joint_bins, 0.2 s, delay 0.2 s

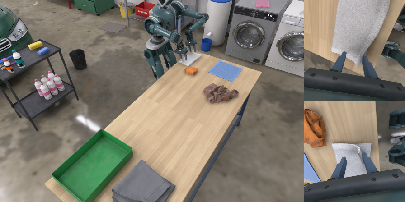R joints 94 17 -129 128 -132 69 34, 328 -72 37, 34 0 -94, -94 -1 -34, 45. L joints 66 39 -102 133 38 -86 10, 329 111 43, 34 -1 -94, -94 -1 -34, 46. Torso joints 413. Base. Camera 1280 -1814 1350, -45 56 -69, 80 60 -4

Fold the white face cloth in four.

131 132 132 118 156 118 103 105 131 128 134 118 153 131 115 106 128 128 128 128
